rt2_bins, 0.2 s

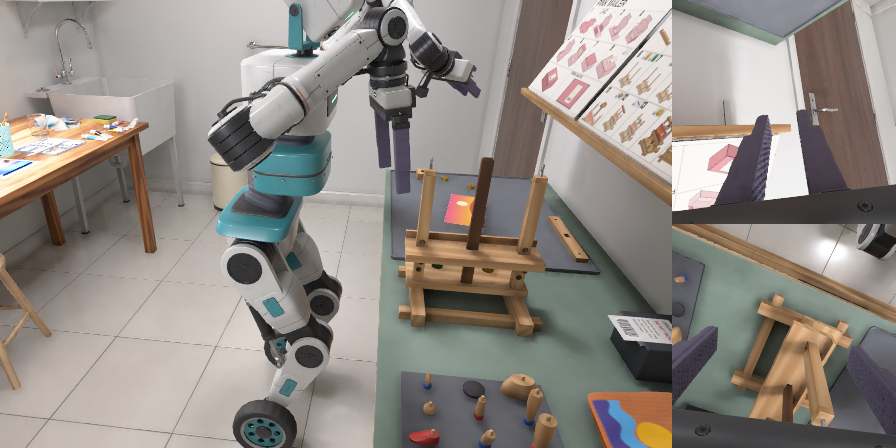R 313 -394 1078, 14 3 -99, -26 97 0, 128. L 516 129 1149, 56 68 -47, -77 64 0, 26. Base. Camera 299 -1247 1379, -10 89 -44, 99 12 3

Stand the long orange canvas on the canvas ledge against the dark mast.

0 128 128 128 128 128 128 0 129 129 120 122 132 131 139 128 128 128
